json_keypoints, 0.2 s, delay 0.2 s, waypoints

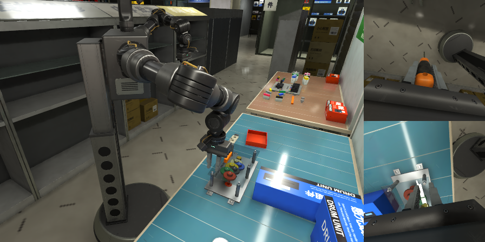R 351 -455 110, 0 0 -100, -75 67 0, 24. L 399 379 291, 0 0 -100, -69 -72 0, 33. Base. Camera 83 -1112 661, 18 87 -45, 98 -20 2
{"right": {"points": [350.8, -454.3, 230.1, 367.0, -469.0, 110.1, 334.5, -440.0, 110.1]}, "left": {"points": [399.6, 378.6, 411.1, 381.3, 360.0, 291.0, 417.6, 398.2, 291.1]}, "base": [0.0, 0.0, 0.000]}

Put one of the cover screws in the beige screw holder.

{"right": {"points": [348.3, -455.7, 224.1, 364.7, -470.6, 104.2, 332.1, -441.6, 104.0]}, "left": {"points": [399.4, 379.0, 410.2, 391.6, 371.4, 290.2, 406.3, 386.7, 290.2]}, "base": [0.0, 0.0, 0.001]}
